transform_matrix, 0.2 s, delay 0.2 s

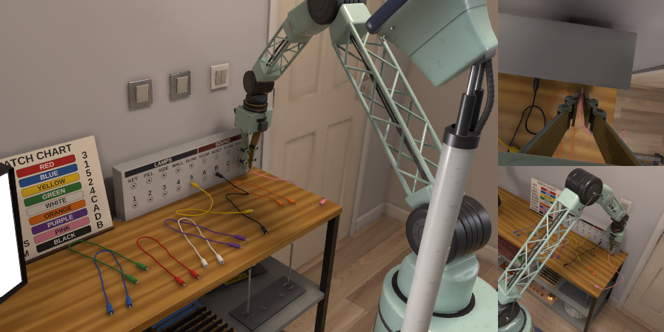R 871 -195 66, 12 0 -99, -1 -100 0, 12. Camera -284 1011 849, 62 -66 -43, -71 -70 4
matrix: 0.993 -0.009 0.121 0.871 -0.009 -1.000 0.000 -0.195 0.121 -0.001 -0.993 0.066; gripper: 0.012

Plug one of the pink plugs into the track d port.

matrix: 0.993 -0.009 0.121 0.882 -0.009 -1.000 0.000 -0.195 0.121 -0.001 -0.993 0.066; gripper: 0.006
